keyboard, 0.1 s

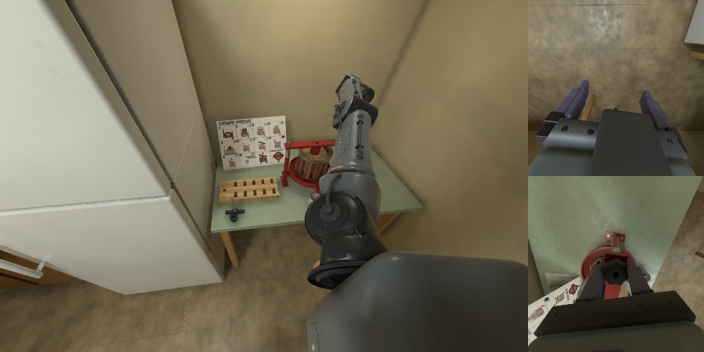R 410 503 749, 0 100 -1, 45 -1 -89, 40. L -203 759 -225, 0 100 0, 8 0 100, 94. Base. Head -85 46. Camera 1532, 0 72 69, 100 0 0

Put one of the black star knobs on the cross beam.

R> e6 x5
